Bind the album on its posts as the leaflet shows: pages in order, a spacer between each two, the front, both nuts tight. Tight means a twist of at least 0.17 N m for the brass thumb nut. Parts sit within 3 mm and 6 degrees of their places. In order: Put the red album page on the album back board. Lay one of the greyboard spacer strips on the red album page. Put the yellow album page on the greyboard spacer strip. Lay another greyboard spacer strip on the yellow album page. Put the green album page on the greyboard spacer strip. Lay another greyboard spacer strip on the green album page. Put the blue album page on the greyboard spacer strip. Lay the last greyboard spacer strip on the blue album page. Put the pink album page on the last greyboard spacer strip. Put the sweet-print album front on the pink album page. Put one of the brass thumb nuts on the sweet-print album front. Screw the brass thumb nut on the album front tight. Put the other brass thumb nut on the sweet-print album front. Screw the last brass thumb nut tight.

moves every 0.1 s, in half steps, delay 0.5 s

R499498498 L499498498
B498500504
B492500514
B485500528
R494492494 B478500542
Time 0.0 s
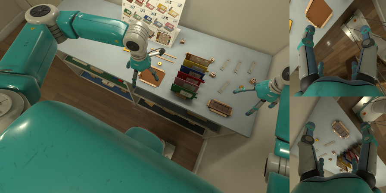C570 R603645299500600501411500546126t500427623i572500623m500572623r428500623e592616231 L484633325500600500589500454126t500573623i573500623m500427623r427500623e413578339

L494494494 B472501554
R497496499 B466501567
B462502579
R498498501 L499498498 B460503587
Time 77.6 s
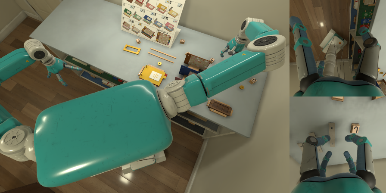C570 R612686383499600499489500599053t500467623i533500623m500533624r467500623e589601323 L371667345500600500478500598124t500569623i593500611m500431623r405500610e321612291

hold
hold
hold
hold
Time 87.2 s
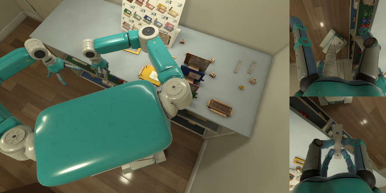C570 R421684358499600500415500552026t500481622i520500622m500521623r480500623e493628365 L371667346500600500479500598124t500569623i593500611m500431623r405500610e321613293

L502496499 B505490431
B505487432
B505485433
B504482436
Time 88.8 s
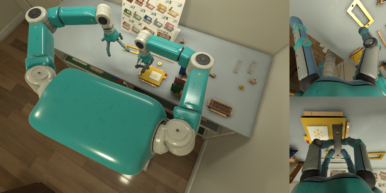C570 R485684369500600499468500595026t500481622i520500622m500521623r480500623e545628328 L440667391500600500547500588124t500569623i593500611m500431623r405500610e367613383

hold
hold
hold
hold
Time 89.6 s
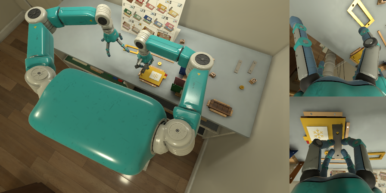C570 R485684368500600499468500595026t500481622i520500622m500521623r480500623e544628327 L439667390500600500547500588124t500569623i593500611m500431623r405500610e367613383

R504522484497504502500 L501496497
R502512487498502501500
L499498498
hold
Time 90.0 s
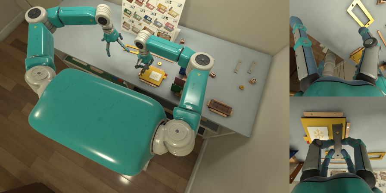C570 R485685368500600499468501595026t500481622i520500622m500521623r480500623e544628328 L439667391500600500547500588124t500569623i593500611m500431623r405500610e367613383

hold
hold
hold
hold
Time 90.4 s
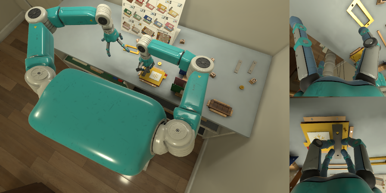C570 R486690365499600496471503596026t500481622i520500622m500521623r480500623e546632326 L440667390500600500547500588124t500569623i593500611m500431623r405500610e367613383

R497498499
R496498500
R492498502
R491498505502500499500
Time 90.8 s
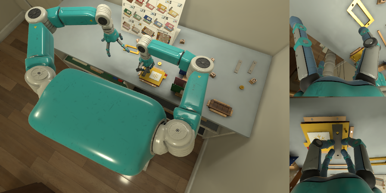C570 R486690365499600496471503596026t500481622i520500622m500521623r480500623e546632326 L440667390500600500547500588124t500569623i593500611m500431623r405500610e367613383

R491498505
R490498503502498499500
R490498503
R490498503503500501500
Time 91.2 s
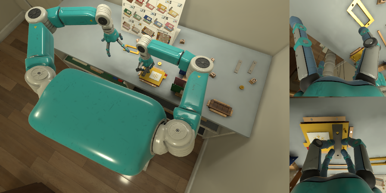C570 R485690365499600496471503596026t500481622i520500622m500521623r480500623e545632326 L440667390500600500547500588124t500569623i593500611m500431623r405500610e367613383

R490498503
R490498503
R490500503502500499500
R494500501
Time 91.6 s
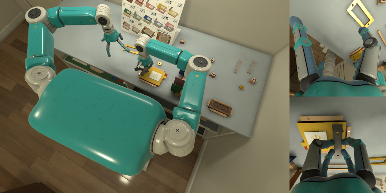C570 R484691367499600497470502595026t500481622i520500622m500521623r480500623e543632327 L440667390500600500547500588124t500569623i593500611m500431623r405500610e367613383

R497502499
R500502500
R499502498
R499502498
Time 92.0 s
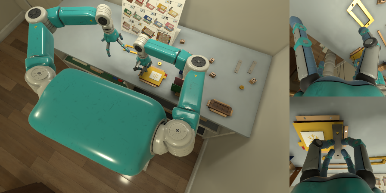C570 R482691368499600498470501595026t500481622i520500622m500521623r480500623e541632328 L440667390500600500547500588124t500569623i593500611m500431623r405500610e367613383

R499502498
R499502498
R499502498
R499504498
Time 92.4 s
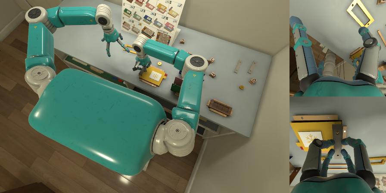C570 R481692369499600499470501595026t500481622i520500622m500521623r480500623e540632328 L440667390500600500547500588124t500569623i593500611m500431623r405500610e367613383

R499496498
hold
hold
hold
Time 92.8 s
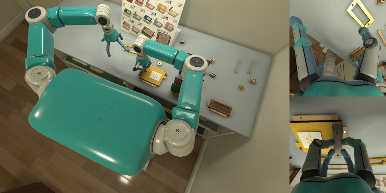C570 R481693368499600499470501595026t500481622i520500622m500521623r480500623e540633328 L440667390500600500547500588124t500569623i593500611m500431623r405500610e367613383

hold
hold
R502488499
R505482497
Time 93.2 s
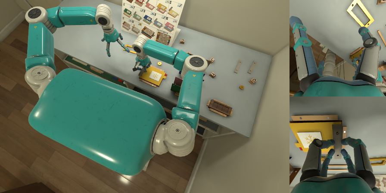C570 R481692368499600499470501595026t500481622i520500622m500521623r480500623e540633328 L440667390500600500547500588124t500569623i593500611m500431623r405500610e367613383

R514484492498500501500
R522492487
R523496484497500499500
R518496487497500499500
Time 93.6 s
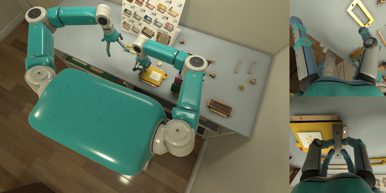C570 R481692368499600499470501595026t500481622i520500622m500521623r480500623e540632328 L440667390500600500547500588124t500569623i593500611m500431623r405500610e367613383

R509496492
hold
hold
hold
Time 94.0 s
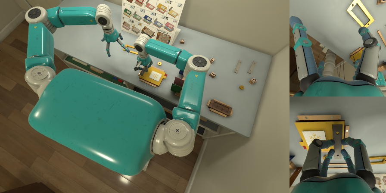C570 R484690367499600498470502595026t500481622i520500622m500521623r480500623e545632326 L440667390500600500547500588124t500569623i593500611m500431623r405500610e367613383

hold
hold
hold
R497498499
